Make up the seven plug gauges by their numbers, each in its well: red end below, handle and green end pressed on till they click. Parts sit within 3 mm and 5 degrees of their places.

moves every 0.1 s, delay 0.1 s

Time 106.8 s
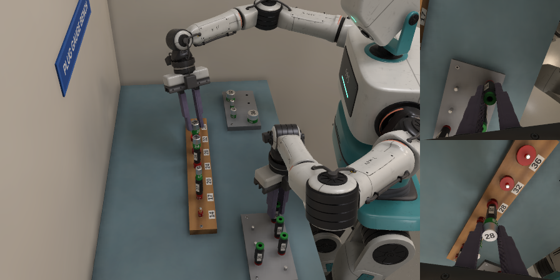C540 R486718522515593466591500542027e542652580 L541737453500600500588500547019e548646382

R499503501
hold
R499504501
hold
R500504501
hold
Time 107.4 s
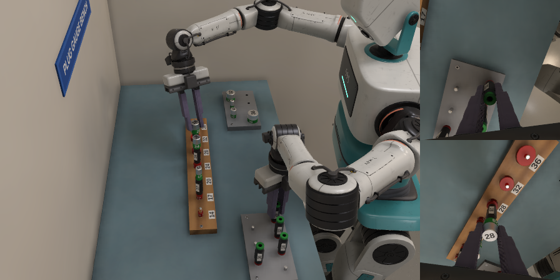C540 R486718522515593466591500542027e542652580 L541737453500600500588500547019e548646382

R501503503
R502503503
R501504502
R501504501
R502504501
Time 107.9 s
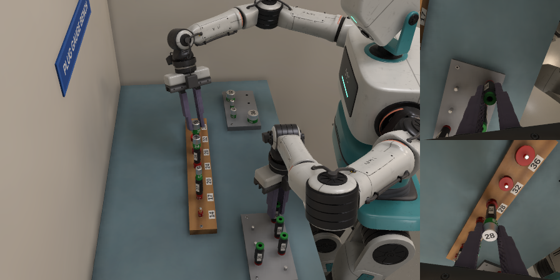C540 R487718522515593466591501542027e542652582 L541737453500600500588500547019e548646382

R503504501
hold
R502504501
R502504500
R502504499
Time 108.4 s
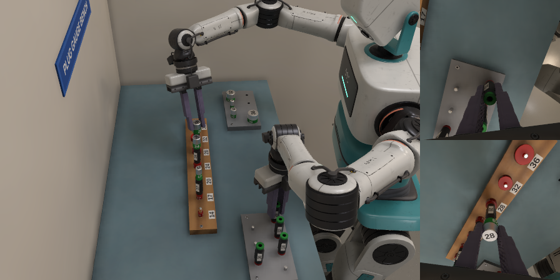C540 R488718522514593466591501541027e543652583 L541737453500600500588500547019e548646382

R503504499
R503503499
R502504499
R502504498
hold
